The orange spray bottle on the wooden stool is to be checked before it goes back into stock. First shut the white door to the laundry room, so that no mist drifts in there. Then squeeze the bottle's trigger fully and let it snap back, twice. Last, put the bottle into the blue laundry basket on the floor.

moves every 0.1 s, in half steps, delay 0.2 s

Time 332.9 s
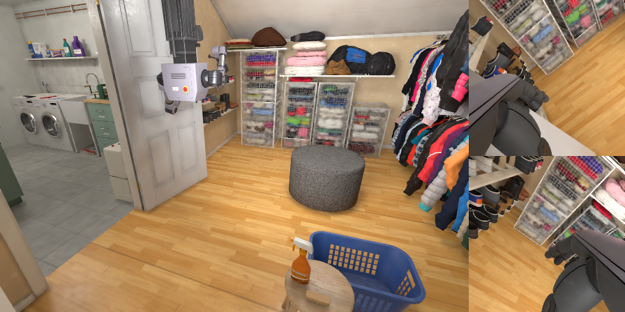C523 R468526843499600500540500591096t515488623i526605624m505606625r484606622l460602603e469539766 L412591834500600500460500408096t515512623i526395624m505394625r484394622l460398603e355596775

hold
B500498502
B500494509
B499487518
B499480528
B499473537
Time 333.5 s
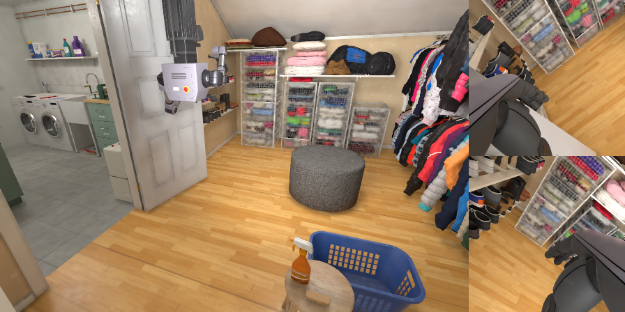C523 R467526843499600500539500592096t515488623i526605624m505606625r484606622l460602603e469539767 L411591834500600500462500408096t515512623i526395624m505394625r484394622l460398603e355596774

B499467546
B499461554
B499456561
B499452566
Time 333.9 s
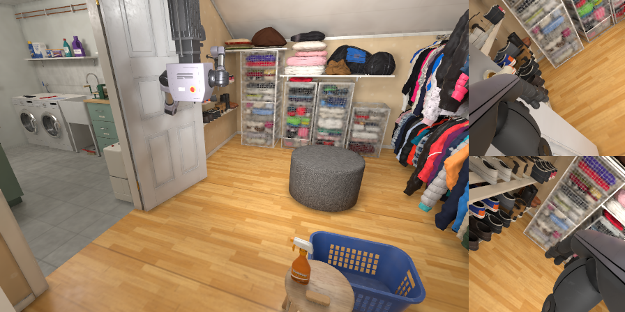C523 R460526843500600500528500596096t515488623i526605624m505606625r484606622l460602603e471538768 L406591828500600500473500404096t515512623i526395624m505394625r484394622l460398603e356596764

B499448573
B500445577
B500443580
B500442581
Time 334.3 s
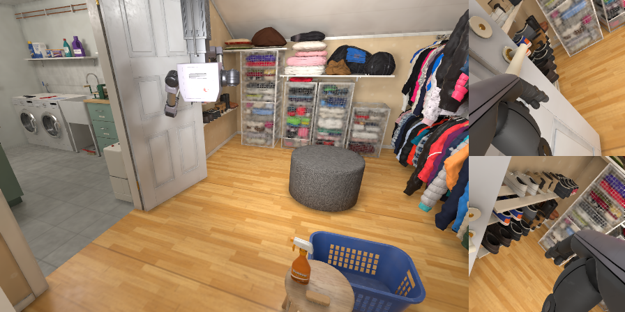C523 R448526842500600500508500600096t515488623i526605624m505606625r484606622l460602603e474538770 L398591816500600500493500400096t515512623i526395624m505394625r484394622l460398603e362596744

B500440584
B500440583
B500440583
B500442581
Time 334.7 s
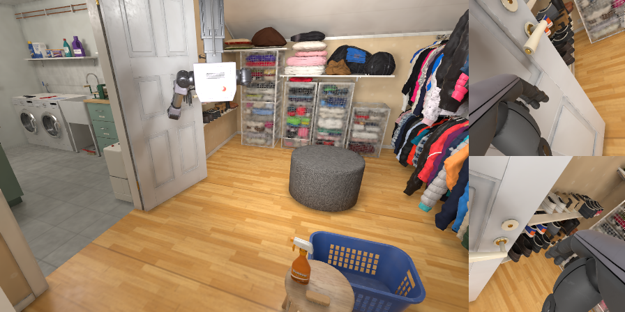C523 R435526837500600499484500599096t515488623i526605624m505606625r484606622l460602603e477538774 L393591800500600500517500401096t515512623i526395624m505394625r484394622l460398603e375596722

B500445578
B500448573
B499451568
B499456561
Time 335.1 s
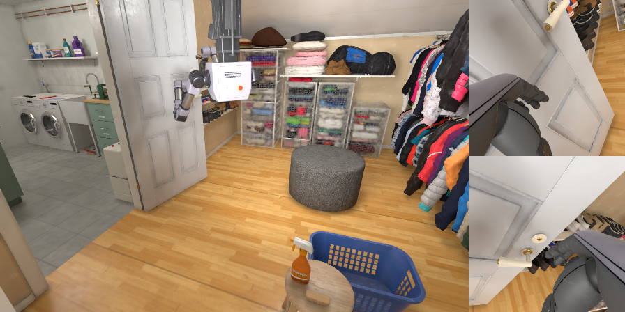C523 R423526830500600499461500592096t515488623i526605624m505606625r484606622l460602603e479538778 L391591784500600500539500408096t515512623i526395624m505394625r484394622l460398603e392596703

B499460556
B499465549
B499471541
B499478531
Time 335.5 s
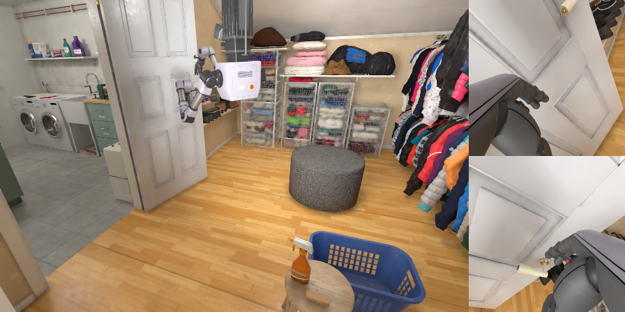C523 R416526823500600500445500584096t515488623i526605624m505606625r484606622l460602603e480538782 L392591772500600500555500417096t515512623i526395624m505394625r484394622l460398603e409596692

B499484523
B499491512
B499496506
B498498507
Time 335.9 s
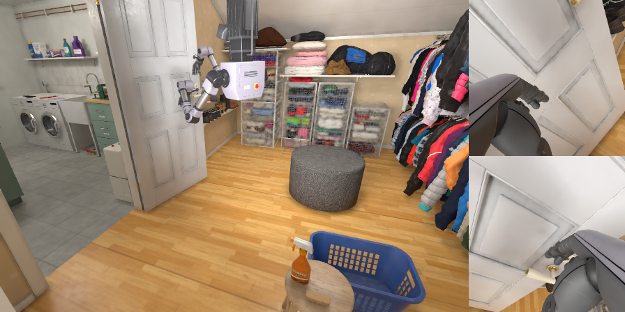C523 R413526819500600500438500579096t515488623i526605624m505606625r484606622l460602603e480539784 L394591766500600500562500422096t515512623i526395624m505394625r484394622l460398603e418596688

B495496515
B492493525
B489489534
B487486543
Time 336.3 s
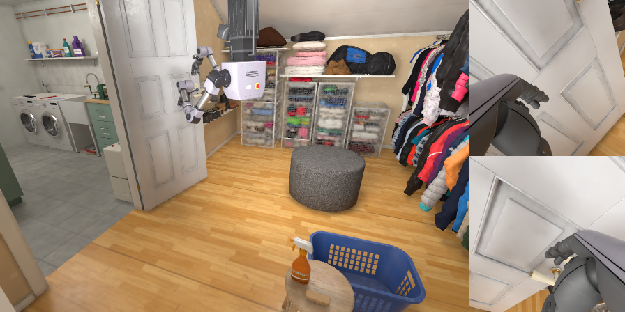C523 R411526816500600499436500577096t515488623i526605624m505606625r484606622l460602603e480539783 L393591762500600500565500424096t515512623i526395624m505394625r484394622l460398603e421596685

B485484551
B482482558
B480480564
B479478570
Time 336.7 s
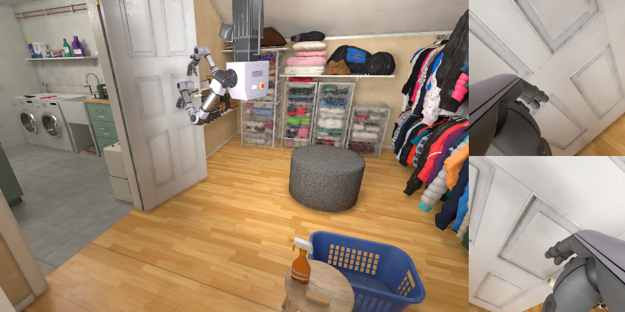C523 R405526800500600499426500567096t515488623i526605624m505606625r484606622l460602603e478538777 L395591744500600500574500433096t515512623i526395624m505394625r484394622l460398603e430596673

B477476576
B476475580
B476474582
B476473584
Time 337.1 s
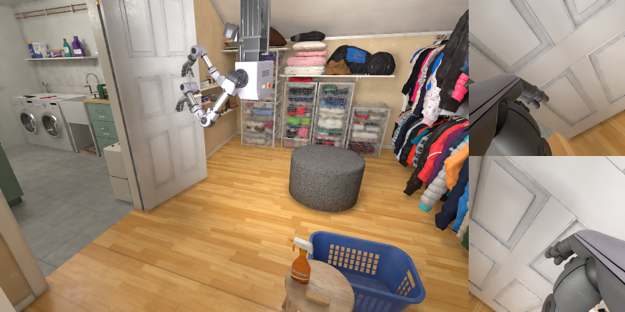C523 R400526773500600500414500551096t515488623i526605624m505606625r484606622l460602603e475538767 L401591717500600500587500450096t515512623i526395624m505394625r484394622l460398603e450596655

B475473584
B475474583
B475474582
B477475579
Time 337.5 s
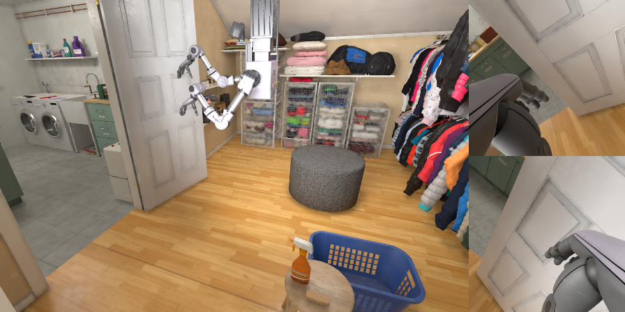C523 R401526742500600500404500528096t515488623i526605624m505606625r484606622l460602603e476538754 L416591687500600500596500473096t515512623i526395624m505394625r484394622l460398603e478596639

B478477574
B479478571
B480480565
B482482558
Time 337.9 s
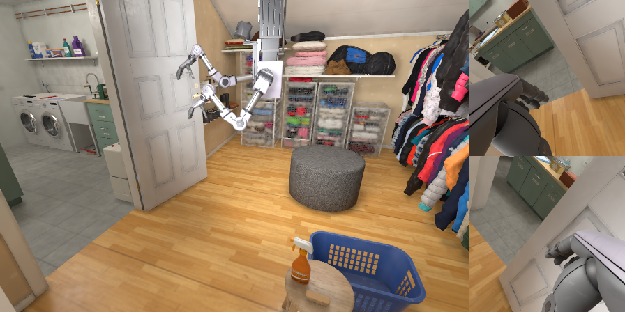C523 R408526713500600500400500505096t515488623i526605624m505606625r484606622l460602603e479538742 L436591664500600500600500495096t515512623i526395624m505394625r484394622l460398603e508596631

B485484550
B487487542
B490490533
B493493524
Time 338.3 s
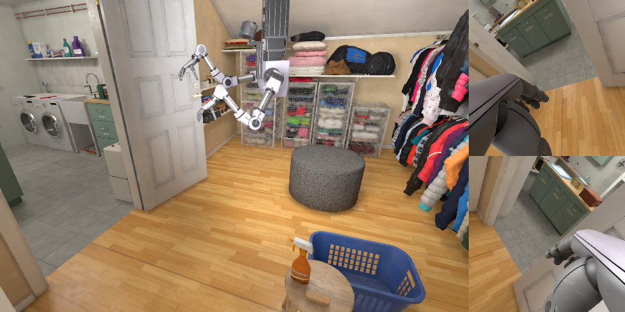C523 R418527694500600500401500489096t515488623i526605624m505606625r484606622l460602603e483538734 L453591650500600500599500512096t515512623i526395624m505394625r484394622l460398603e531596630

B495496516
hold
hold
hold
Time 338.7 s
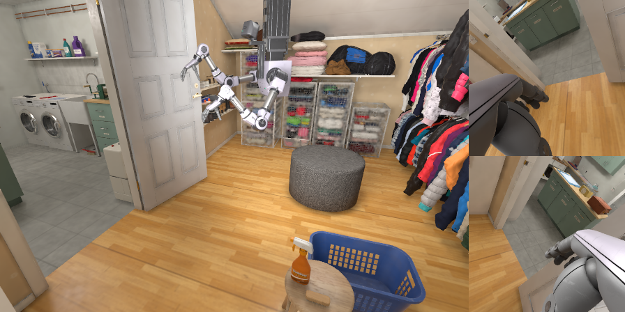C523 R423526687500600500402500482096t515488623i526605624m505606625r484606622l460602603e485539730 L461591645500600500598500518096t515512623i526395624m505394625r484394622l460398603e541596631

hold
hold
R494496506498502504500 L500508500506498500500
R487488517495506508500 L500520502514496499500
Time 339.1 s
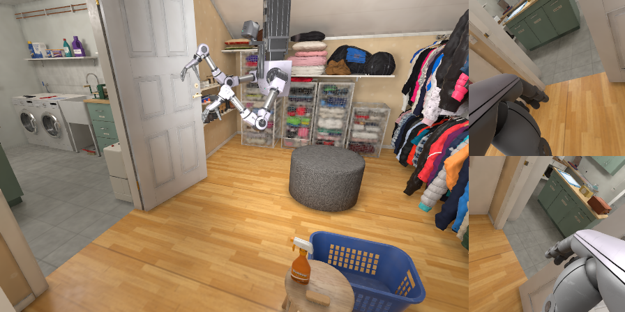C523 R422526687500600500402500482096t515488623i526605624m505606625r484606622l460602603e485539730 L460591645500600500598500518096t515512623i526395624m505394625r484394622l460398603e542596631

R476480532491512515500 L502536504526494498500
R467470549488518521500 L504546506538490497500
R457458569482524531500 L508554505552482494500
R454452586481528536500 L513554507560476492500
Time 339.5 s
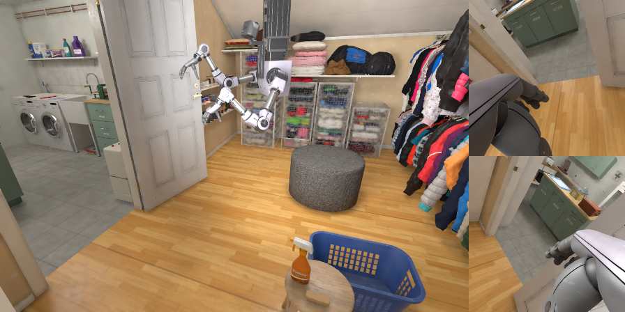C523 R418523692492600495401492489096t515488623i526605624m505606625r484606622l460602603e485540732 L461596647501599514598496521096t515512623i526395624m505394625r484394622l460398603e545597628

R453448602479532540500 L518552505566472491500
R460444609479532542500 L522542502565468489500
R468444615481532544500 L522532498563466487500
R477444616481532544500 L520524499563466485500
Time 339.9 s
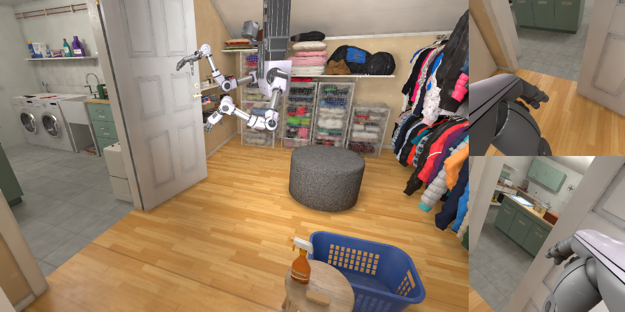C523 R409514707468594486405469509096t515488623i526605624m505606625r484606622l460602603e481546740 L463605649501587549593481531096t515512623i526395624m505394625r484394622l460398603e557596621

R485446617483532541500 L522520496561466485500
R489448619485532541500 L524516496561464483500
R495450617487530541500 L524512494559464484500
R501450618487530541500 L524510494559464484500
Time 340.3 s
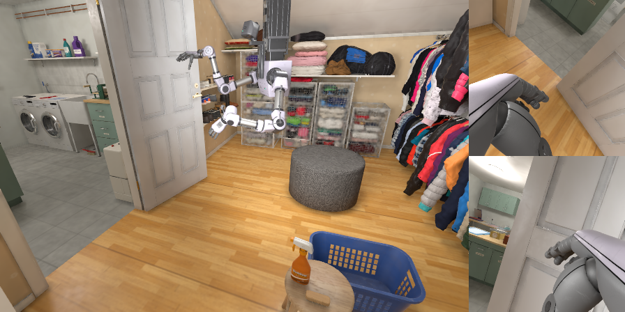C523 R402500735434574486427443538096t515488623i526605624m505606625r484606622l460602603e478553753 L468610650489552585579452539096t515512623i526395624m505394625r484394622l460398603e569596616

R507452618489528541500 L526508498561464483500
R507454618491526543500 L528504500561466481500
R505456620493526543500 L530504498561466481500
R503460620493524539500 L530506494559466480500
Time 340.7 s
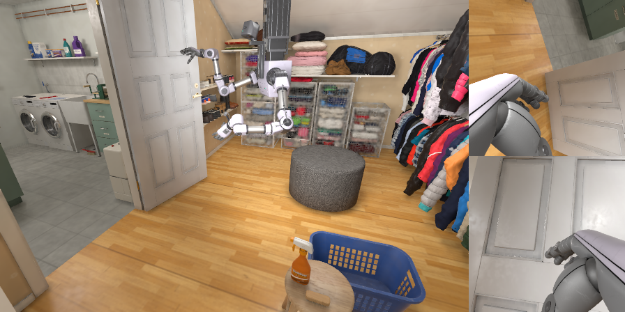C523 R402488761413550496457430556096t515488623i526605624m505606625r484606622l460602603e477558769 L472610650469513594561427530096t515512623i526395624m505394625r484394622l460398603e582595615

R503460622495522538500 L531510492561464479500
R507456622497518540500 L533508490561464479500
R515450619499514542500 L537508487561464479500
R521448615499512542500 L537504487559466480500
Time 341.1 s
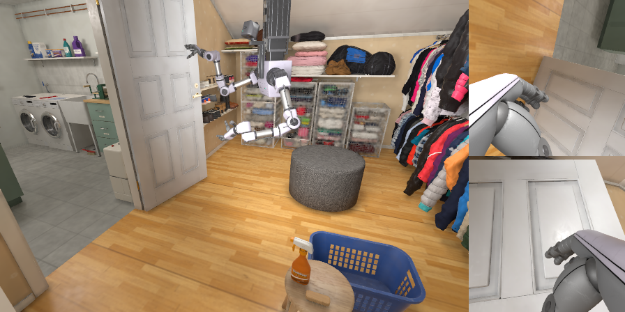C523 R402478787403523509488424564096t515488623i526605624m505606625r484606622l460602603e479560790 L478610647445480581544410508096t515512623i526395624m505394625r484394622l460398603e594595618

R521448619501510542500 L537504487561464481500
R515452621503506538500 L537502487561464483500
R513456621505502534500 L539504483561464483500
R513458623504498530500 L538504477559464484500
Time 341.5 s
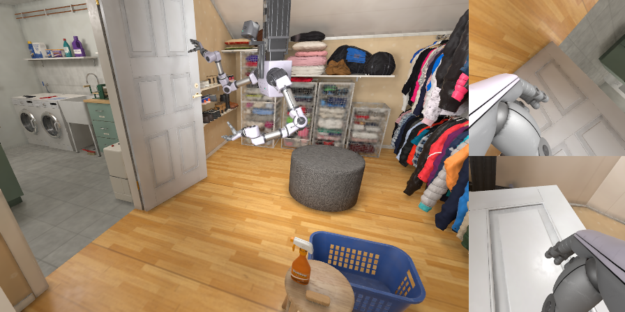C523 R406466813402493516516425564096t515488623i526605624m505606625r484606622l460602603e486558814 L485610643423460550532408476096t515512623i526395624m505394625r484394622l460398603e608594623

R517458627506496528500 L538506473561462483500
R521460623506494526500 L538506473559462484500
R527460626506490524500 L538510469559462482500
R532464628505486518500 L540516471559462482500
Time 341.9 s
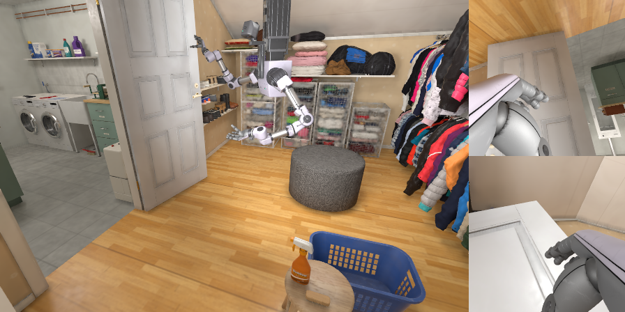C523 R409457835405474514529427562096t515488623i526605624m505606625r484606622l460602603e497550834 L492611638411457514531419450096t515512623i526395624m505394625r484394622l460398603e620593631

R536466628505482514500 L538522473561462481500
R537472626503480510500 L536526475559464482500
R542484627498474506500 L537530479559464482500
R544494629496470500500 L537532485561466479500
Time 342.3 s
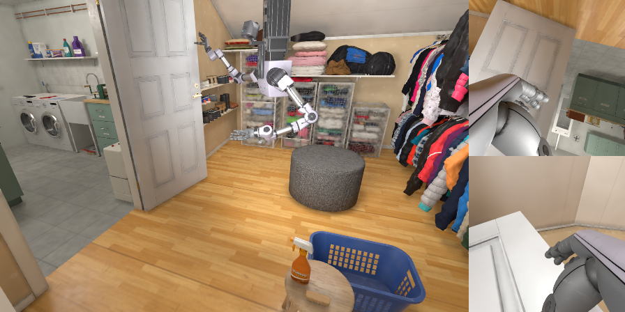C523 R416448865409460502533428562096t515488623i526605624m505606625r484606622l460602603e511540848 L501616629408476469539445427096t515512623i526395624m505394625r484394622l460398603e629589639

R537510616494468494500 L532532494555470482500
R529524598489470489500 L524528494549476484500
R520538585487468485500 L522528496547476484500
R512562575480462479500 L520530501551474484500
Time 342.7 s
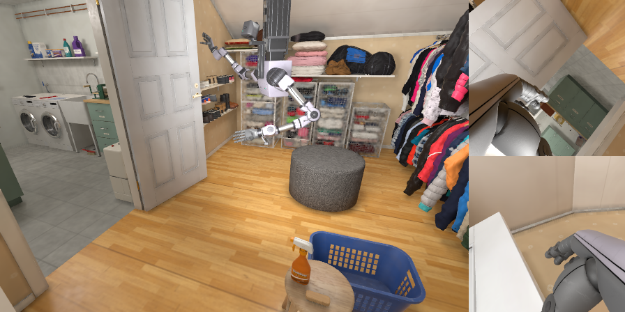C523 R424448890410461483517430569096t515488623i526605624m505606625r484606622l460602603e523531856 L508624625417507445551471419096t515512623i526395624m505394625r484394622l460398603e635587646

R499582564476460474500 L518532505553474484500e503498508
R493586545478466472500 L515528507549478486500
R492582531478472474500 L511524509543480487500e499502518
R492574525480474477500 L509524513539482487500e495504516
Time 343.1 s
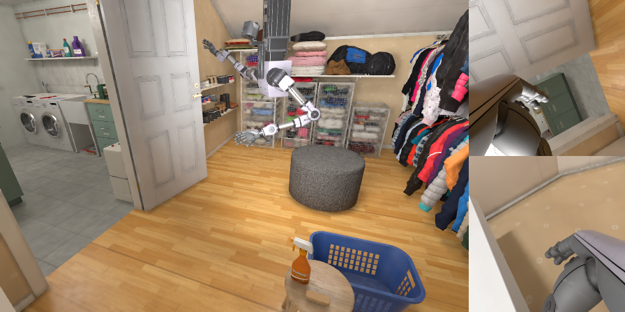C523 R426459903411470466491438578096t515488623i526605624m505606625r484606622l460602603e527528858 L512631625428534439562491422096t515512623i526395624m505394625r484394622l460398603e637587650

R493562519482478479500 L507518514533486490500e490468398
R492552507485484483500 L507514510525490492500e500502504
R496544504489490485500 L509514513524488494500e492464388
R494538506489490487500 L508516521524490496500e492464386
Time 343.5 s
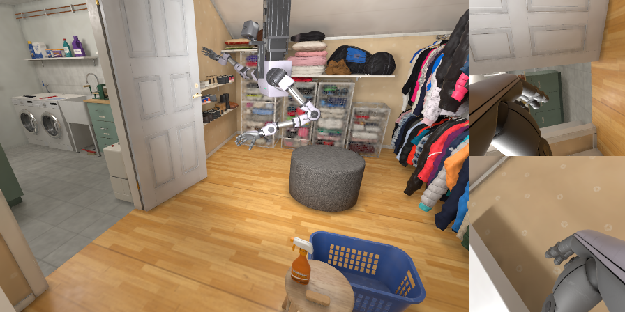C523 R424477908415479451464455582096t515488623i526605624m505606625r484606622l460602603e527528857 L515636627439558445570508429096t515512623i526395624m505394625r484394622l460398603e637587650

R496540502489490487500e496502498 L503512516518488499500e492468394
R494544500487488487500e498496500 L501510516508486501500e487480431
R499524508493490490500e500484500 Le484476445
R496518502496494494500e498488498 Le484478441
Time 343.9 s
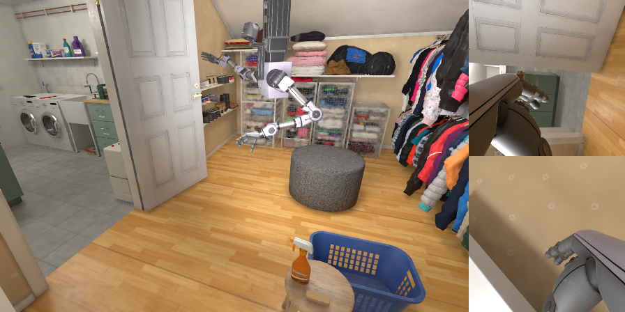C523 R423486908417483447454467582096t515488623i526605624m505606625r484606622l460602603e526531857 L517639629443569455573517434096t515512623i526395624m505394625r484394622l460398603e638586644

Re502486502 Le485478439
Re504486502 Le485476439
Re502486502 Le485476439
Re502486502 Le485476439
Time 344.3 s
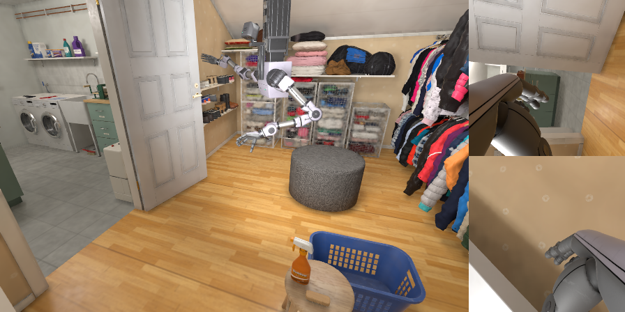C523 R423489909418484444450471582096t515488623i526605624m505606625r484606622l460602603e526531857 L517639630443569455573517434096t515512623i526395624m505394625r484394622l460398603e637586644

Re502486502 Le485476439
Re502486502 Le485476439
L500500500500500500500
hold
R496506500498498500500
R492518499494496498500
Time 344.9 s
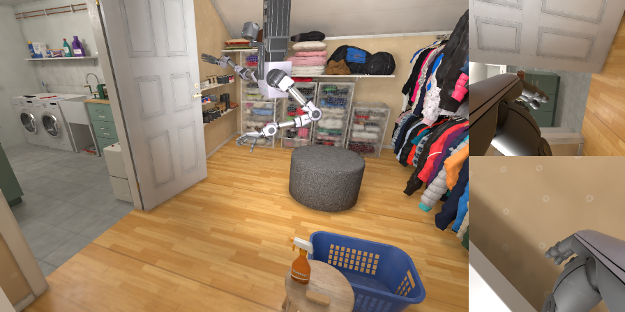C523 R423489909419484444450471581096t515488623i526605624m505606625r484606622l460602603e525531857 L517639630443569455573517434096t515512623i526395624m505394625r484394622l460398603e637586644

R483534493486492495500
R471556486477486490500
R462568477473482486500
R453568465473480486500
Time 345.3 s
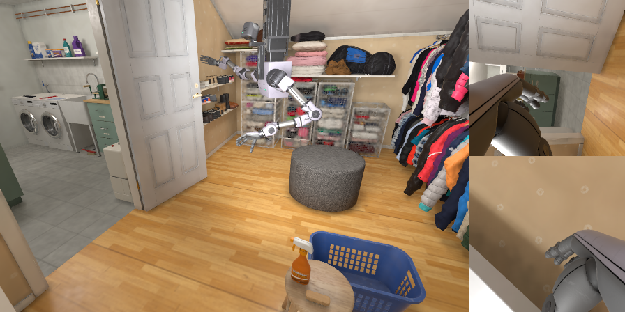C523 R421494908421482442446478581096t515488623i526605624m505606625r484606622l460602603e523531856 L517639630443569455573517434096t515512623i526395624m505394625r484394622l460398603e637586645

R451562456477480488500
R446552448483484491500
R446540446489486493500
R448526442496488496500
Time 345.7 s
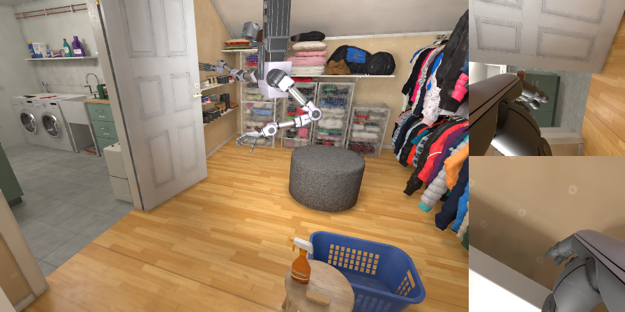C523 R412506901427478435434497575096t515488623i526605624m505606625r484606622l460602603e517535852 L517639630443569455573517434096t515512623i526395624m505394625r484394622l460398603e637586645

R458508445500490500500
R470496450504490502500
R487492459506490500500
R503492464508486497500
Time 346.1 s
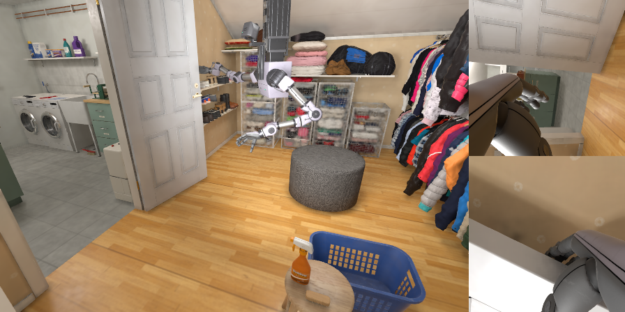C523 R401512888433477430427502569096t515488623i526605624m505606625r484606622l460602603e510538848 L517639630443569455573517434096t515512623i526395624m505394625r484394622l460398603e637586645

R513496465510484495500l501497502
R522500472510484493500l501497502
R529502480510482493500l500499501
R535502481510480493500
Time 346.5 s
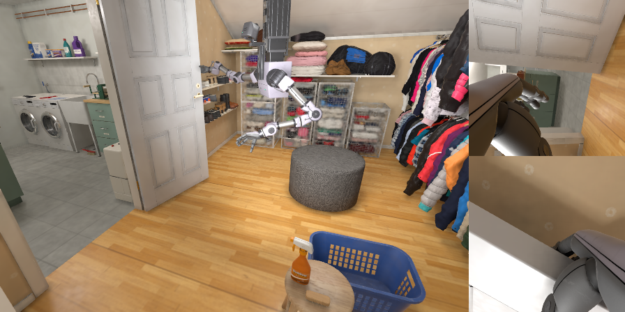C523 R403512881439484422421499562096t515488623i526605624m505606625r484606622l460602603e510539848 L517639630443569455573517434096t515512623i526395624m505394625r484394622l460398603e637586645

R543500479512478495500
R548498474512476495500l500502499
R556496468514472495500
R559494462514468495500
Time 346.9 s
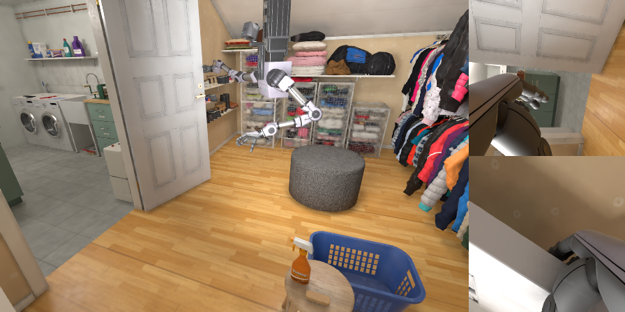C523 R411512876451493413413499550096t515488623i526605624m505606625r484606622l461600604e514538851 L517639630443569455573517434096t515512623i526395624m505394625r484394622l460398603e637586644

R565494455514464495500
R568494445512460495500
R571494435514456493500
R575494428516452493500i500497501
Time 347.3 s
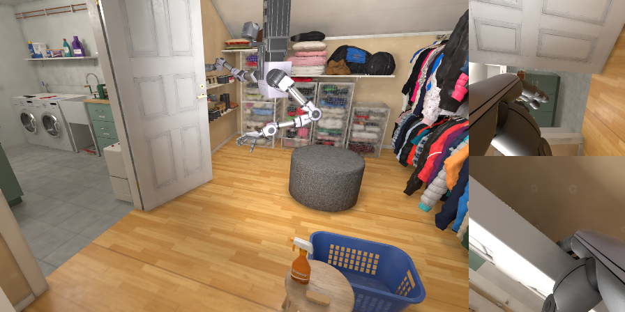C523 R424511867472503404404499528096t515488623i526608623m505608625r484607622l460603603e519536854 L517639630443569455573517434096t515512623i526395624m505394625r484394622l460398603e637586644

R576494420518448495500i500497501m500498500
R571494404518444497500
R560492389514442499500
R547496378512442499500i500496502m500499501
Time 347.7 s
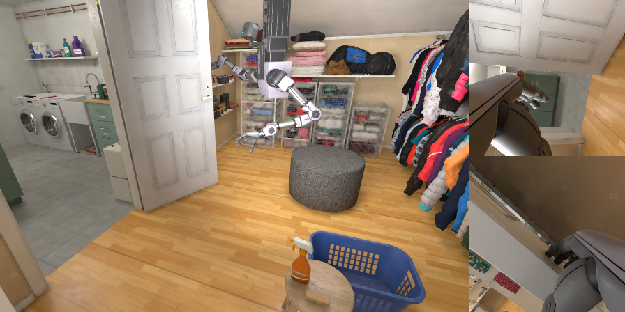C523 R441511852507515401400502494096t515488623i526607624m505607625r484607622l460603603e524533856 L517639630443569455573517434096t515512623i526395624m505394625r484394622l460398603e637586644

R535500375510444499500
R525500372506448500500i500501500m500501500
R510500367502456500500
R494504368500464502500
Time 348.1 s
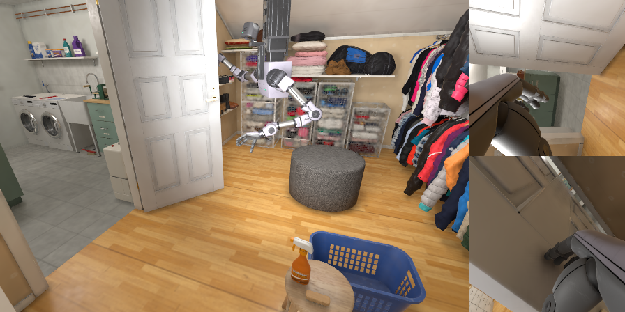C523 R452510826545522414411505455096t515488623i526602626m505606626r484607622l460603603e521537854 L517639630443569455573517434096t515512623i526395624m505394625r484394622l460398603e637586645

R482506371498472502500
R476506367498476502500
R474502370496480502500
R473500374492482505500
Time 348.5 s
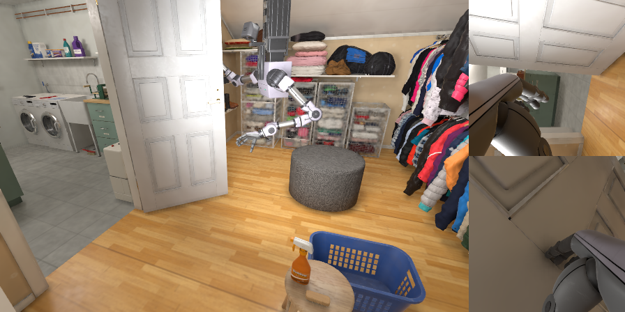C523 R452511799565523428425504434096t515488623i526605624m505607625r484607622l460603603e507546845 L517639630443569455573517434096t515512623i526395624m505394625r484394622l460398603e637586645

R470502370490484505500
R468504372490488503500
R464506372490490499500i500502499
R466508372492492499500
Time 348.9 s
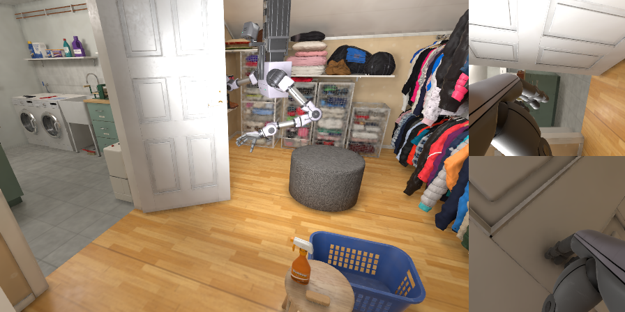C523 R446512772574521436435499424096t515488623i526603625m505607625r484607622l460603603e491554826 L517639630443569455573517434096t515512623i526395624m505394625r484394622l460398603e637586645

R468506372494494498500i500503499
R474502372494496498500
R477498373494498496500
R472496372494500496500i500502499
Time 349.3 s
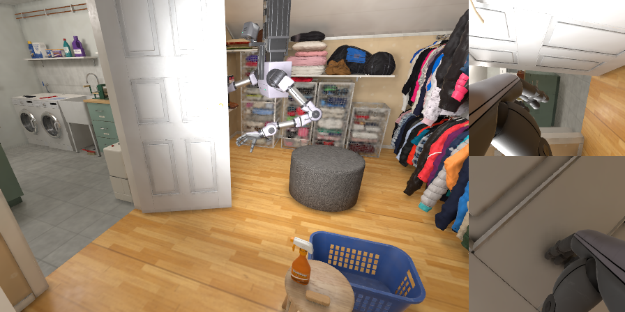C523 R440513745578517440440495420096t515488623i526605625m505606625r484607622l460603603e481559803 L517639630443569455573517434096t515512623i526395624m505394625r484394622l460398603e637586645

R469496374492502497500i500503499
R463498376492504495500
R459504379493506492500
R461508379493506492500i500502499
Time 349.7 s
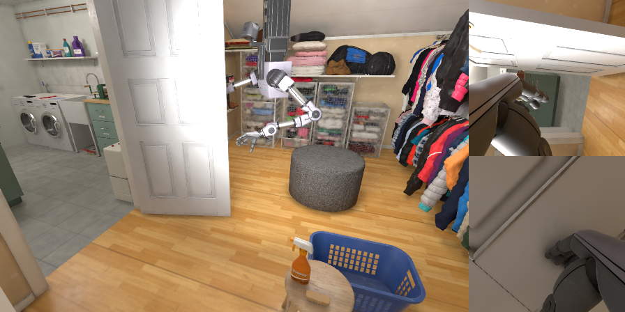C523 R434512718579511440440492420096t515488623i526606624m505606625r484607622l460603603e476558780 L517639630443569455573517434096t515512623i526395624m505394625r484394622l460398603e637586645

R465506378493508492500
R471502376494508494500i500501499
R473498376494512494500i500501500
R473498376494514494500i500501500
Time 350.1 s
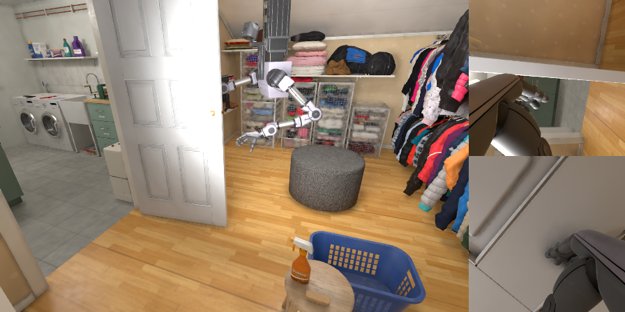C523 R426513692577504436437492423096t515488623i526605625m505605625r484606622l460603603e476552760 L517639630443569455573517434096t515512623i526395624m505394625r484394622l460398603e637586645

R475500382496516494500
R476502393498518496500
R480504419500518496500
R484504445500514498500
